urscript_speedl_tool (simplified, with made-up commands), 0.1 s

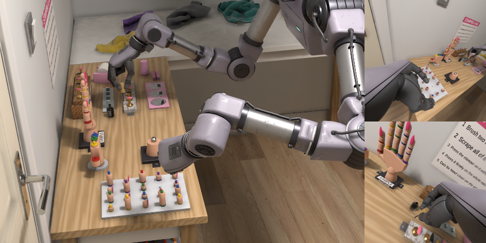R -240 845 1845, -2 100 -7, -99 -3 -12, 7, tips 15 36 124, 21 57 125, 5 58 125, -12 43 56, -28 40 51. L -36 766 1259, 20 69 70, 98 -16 -13, 23, tips 15 -20 125, 23 -73 125, 5 -43 74, -11 -40 66, -27 -38 59. Base. Camera 949, -2 47 88, 100 5 0

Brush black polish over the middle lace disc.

right: speedl(in_tool([-0.085, -0.223, 0.040, 0.02, 0.36, 0.02]), a=5)
right: rq_move(255)
right: set_thumb([0.000, 0.012, 0.000])
right: set_index([0.000, 0.000, 0.000])
right: set_middle([0.000, -0.010, 0.000])
right: set_ring([0.000, 0.000, 0.000])
right: set_little([0.000, 0.000, 0.000])
left: speedl(in_tool([0.000, 0.000, 0.000, 0.00, 0.00, 0.00]), a=5)
left: rq_move(192)
left: set_thumb([0.000, 0.000, 0.000])
left: set_index([0.000, 0.000, 0.000])
left: set_middle([0.000, 0.000, 0.000])
left: set_ring([0.000, 0.000, 0.000])
left: set_little([0.000, 0.000, 0.000])
set_base([0.000, 0.000, 0.00])
